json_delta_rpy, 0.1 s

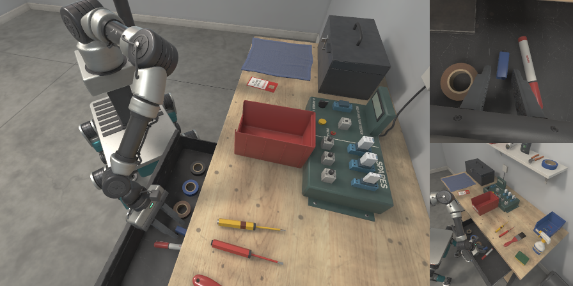R 633 -13 21, 43 33 -84, 62 -79 0, 38. Camera 899 1 780, -54 29 -79, 49 87 -2

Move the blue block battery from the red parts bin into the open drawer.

{"arm": {"position": {"x": -3.0, "y": -2.3, "z": 11.9}}}
